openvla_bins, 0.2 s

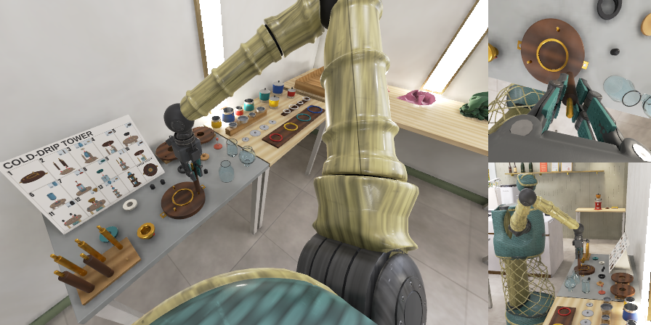R -192 37 715, 0 73 68, 68 -50 53, 18. Camera 670, 0 -73 -68

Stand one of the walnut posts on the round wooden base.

128 130 130 128 128 128 1
